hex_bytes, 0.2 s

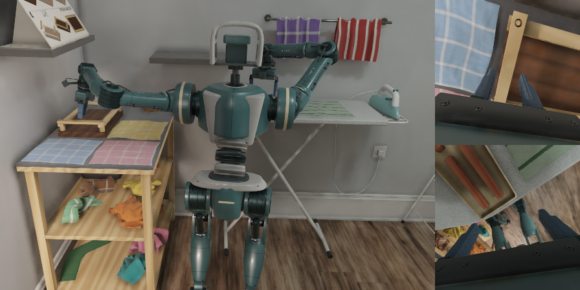R 240 475 1825, 1 100 1, 93 0 -36, 110. L -607 553 1644, -21 98 0, 0 0 100, 44. Base. Camera 660, 1 39 92, 100 -3 0

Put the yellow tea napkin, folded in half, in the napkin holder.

7E38048317FB800ABA0008008008008008008009A1800800800
